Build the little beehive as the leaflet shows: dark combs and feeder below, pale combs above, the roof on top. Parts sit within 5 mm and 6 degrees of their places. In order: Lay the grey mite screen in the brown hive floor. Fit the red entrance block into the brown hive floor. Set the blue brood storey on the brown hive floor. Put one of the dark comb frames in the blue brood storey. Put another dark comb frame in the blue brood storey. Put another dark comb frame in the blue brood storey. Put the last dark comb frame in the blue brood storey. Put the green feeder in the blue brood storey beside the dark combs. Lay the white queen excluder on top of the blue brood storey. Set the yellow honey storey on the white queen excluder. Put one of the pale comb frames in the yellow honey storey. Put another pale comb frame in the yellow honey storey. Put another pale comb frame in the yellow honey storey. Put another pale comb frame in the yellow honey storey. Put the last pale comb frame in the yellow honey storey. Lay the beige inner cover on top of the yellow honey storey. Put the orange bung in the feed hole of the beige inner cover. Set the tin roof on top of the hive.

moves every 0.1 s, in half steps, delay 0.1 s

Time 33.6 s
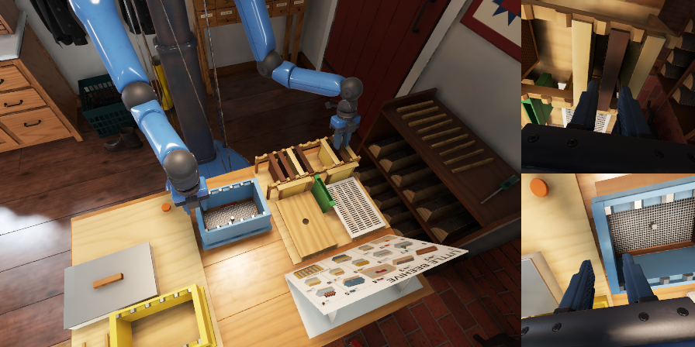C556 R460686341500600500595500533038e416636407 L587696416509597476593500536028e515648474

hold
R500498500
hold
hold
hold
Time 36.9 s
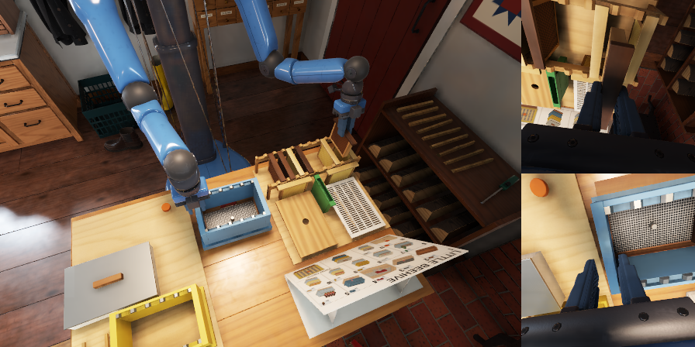C556 R460686341500600500595500533028e416636407 L583675413509596475593500536019e517646471

L422488443
L415492439500502500500
L415492439
L417490440
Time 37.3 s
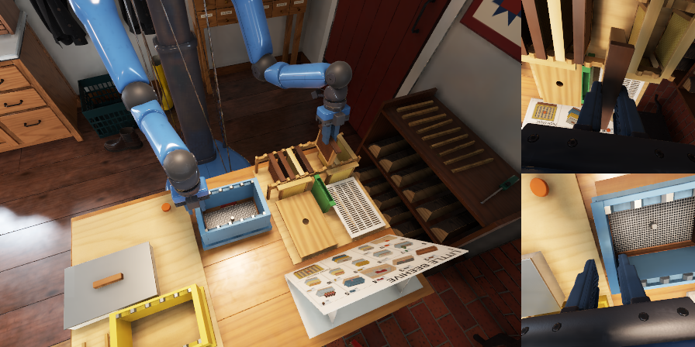C556 R460686340500600500595500533028e416636407 L568673402509597476594500535019e511648468

L418490438
L418492438
L417490438498502501500
L417490440
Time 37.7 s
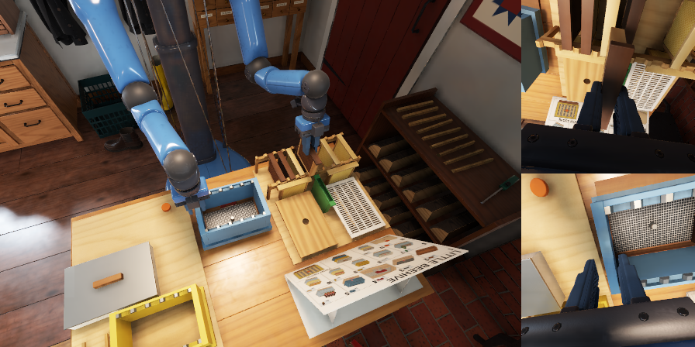C556 R460686340500600500595500533028e416636407 L547671386509597476594500535019e505648463

L417490438
L417490438
L417490440500502500500
L417490438
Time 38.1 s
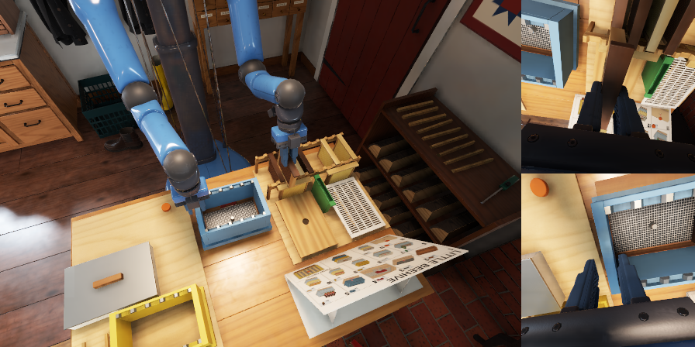C556 R460686340500600500595500533028e416636407 L528669373509596475594500534019e499646457

L417490438
L417494440
L423500445
L443512459
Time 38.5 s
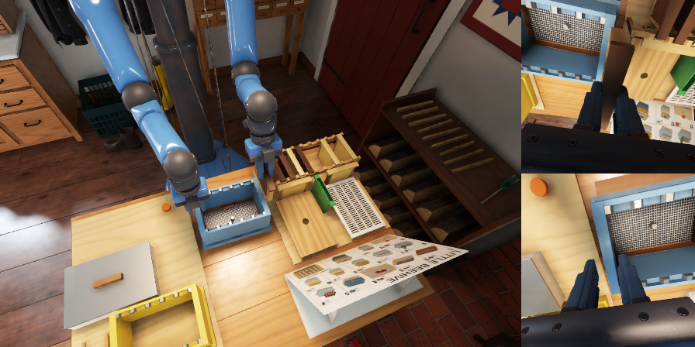C556 R460686340500600500595500533028e416636407 L510668359509597475594500534019e494642448

L463520475499502503500
L483514489
hold
hold
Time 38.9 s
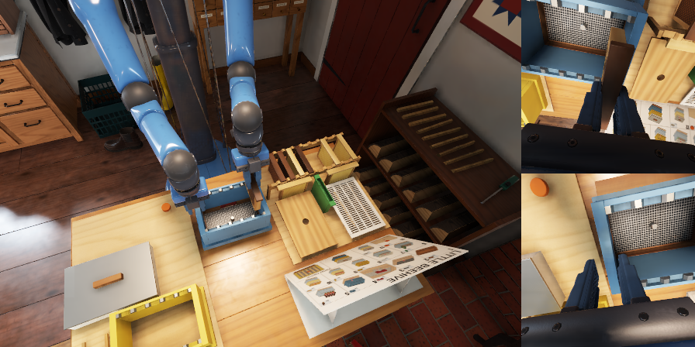C556 R460686340500600500595500533028e416636407 L503671354508596475594501533019e490640444

hold
hold
hold
L500524500499500498500
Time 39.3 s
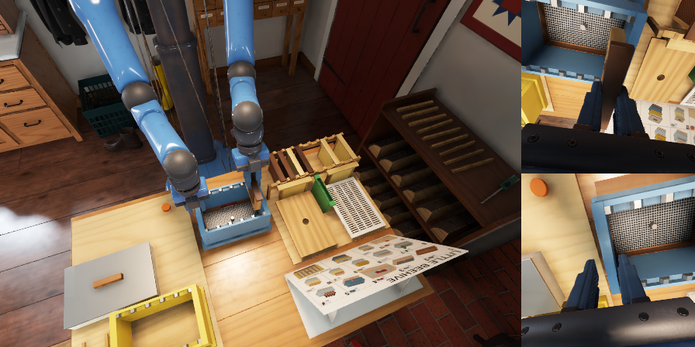C556 R460686340500600500595500533028e416636407 L503671354508596475594501533019e491640444

L500552500
L500576500497500499500
L500588500495500498500
L500580500
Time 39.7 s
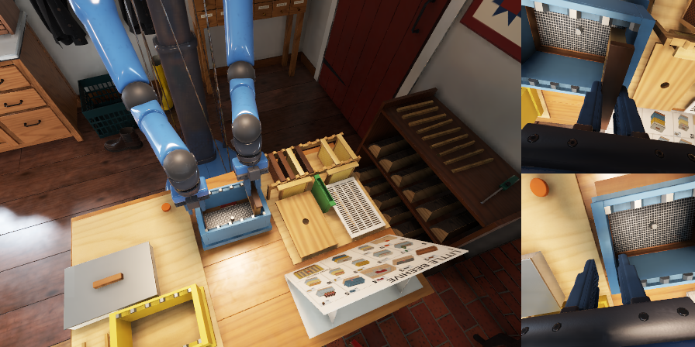C556 R460686340500600500595500533028e416636407 L503681354509596474594500533019e490642447

L500558500497500499500
L501532502
L499514503
L499504503
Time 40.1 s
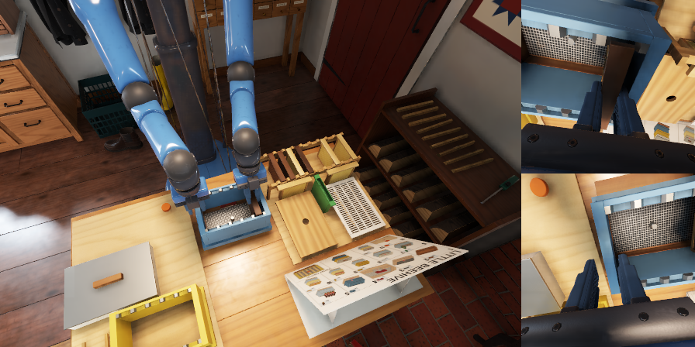C556 R460686340500600500595500533028e416636407 L503695354510596472594500533019e490644450

L499502504
L499504504
L499506503503500501500
L500508500505500502500
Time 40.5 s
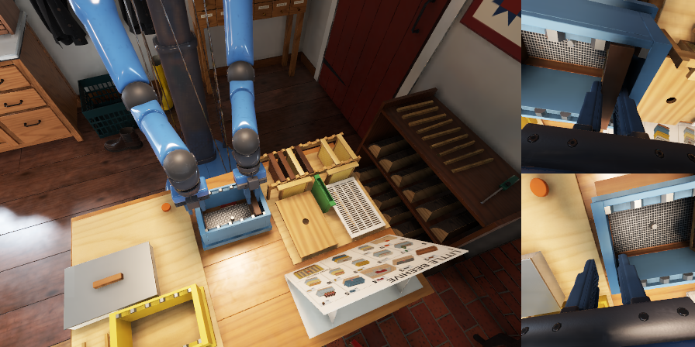C556 R460686340500600500595500533028e416636407 L503696355510596473594500533019e489644450

L501506497
hold
L498500501
hold
hold
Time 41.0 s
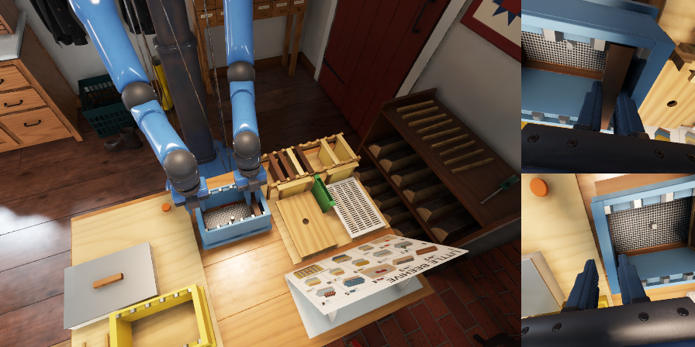C556 R460686340500600500595500533028e416636407 L503698354509596475594500533019e490643449

L500500500500500500510
L500500500500500500505
hold
hold
L501488502
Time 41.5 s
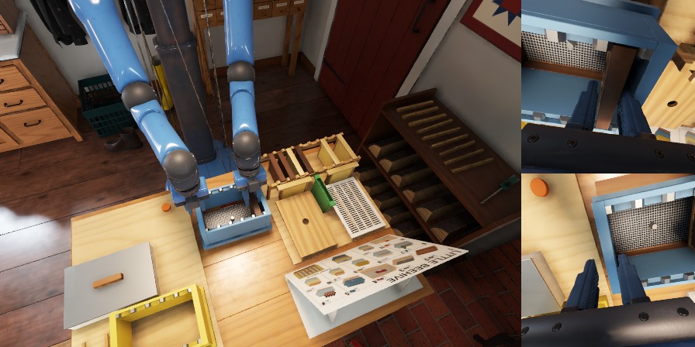C556 R460686340500600500595500533028e416636407 L503698354509596475594500533024e490643449

L498466501
R506494506 L501452502
R519482517498500501500 L508450506
R537482532496500499500 L528460518499500496500
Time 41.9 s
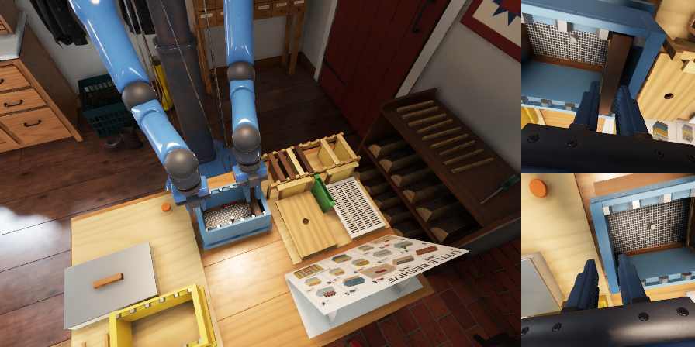C556 R461685341500600500595500533028e416636407 L503690355509596474594500533024e490643449

R559490547493500498500 L556474533495500493500
R572500559492498496500 L578486547493500492504
R578508564492498496500 L587492554493500492500
R577510562492500496500 L585496561492500490500
